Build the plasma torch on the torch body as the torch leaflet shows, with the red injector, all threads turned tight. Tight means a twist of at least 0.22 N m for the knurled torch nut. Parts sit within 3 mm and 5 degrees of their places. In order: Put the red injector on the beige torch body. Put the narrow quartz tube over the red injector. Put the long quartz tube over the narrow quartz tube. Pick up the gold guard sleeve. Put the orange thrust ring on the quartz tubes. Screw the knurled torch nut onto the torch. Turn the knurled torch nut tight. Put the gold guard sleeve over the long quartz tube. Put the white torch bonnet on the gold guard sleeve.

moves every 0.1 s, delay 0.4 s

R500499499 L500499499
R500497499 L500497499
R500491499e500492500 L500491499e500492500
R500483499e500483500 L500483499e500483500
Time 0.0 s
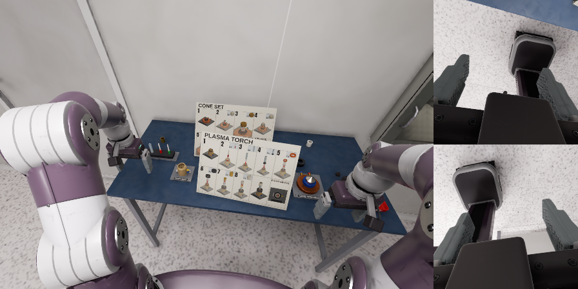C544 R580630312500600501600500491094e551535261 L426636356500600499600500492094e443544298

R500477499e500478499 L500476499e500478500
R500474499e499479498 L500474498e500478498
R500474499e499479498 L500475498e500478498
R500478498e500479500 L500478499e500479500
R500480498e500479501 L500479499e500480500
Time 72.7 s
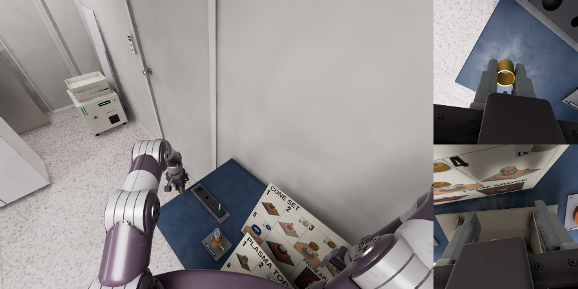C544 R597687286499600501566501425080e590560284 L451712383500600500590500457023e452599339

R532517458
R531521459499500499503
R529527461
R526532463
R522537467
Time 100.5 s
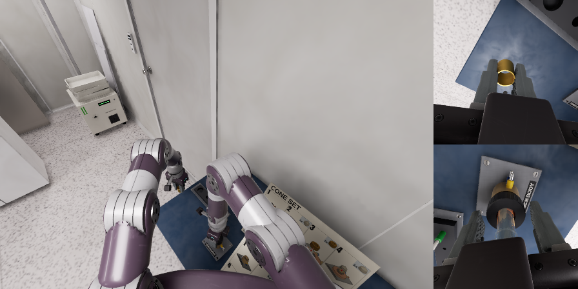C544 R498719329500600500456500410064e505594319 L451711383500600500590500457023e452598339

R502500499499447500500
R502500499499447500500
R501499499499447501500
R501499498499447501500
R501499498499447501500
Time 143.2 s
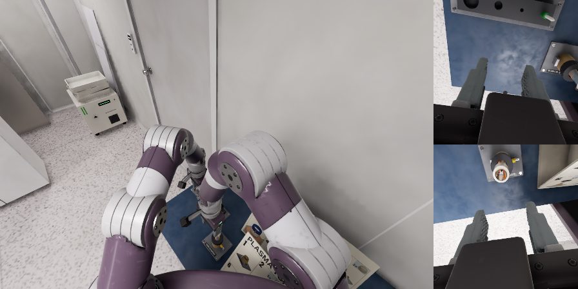C544 R492680324500600500565500424053e512560299 L478693371500600500565500424048e469579330

hold
hold
hold
hold
hold
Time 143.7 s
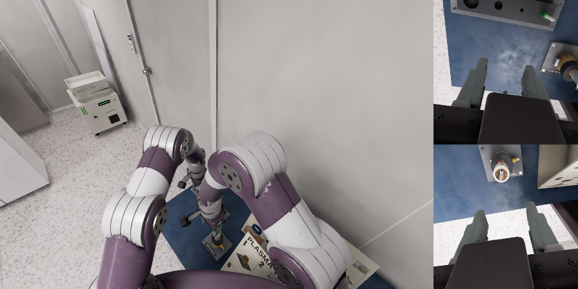C544 R492680324500600500565500424053e512560299 L478693371500600500565500424048e469579330

done
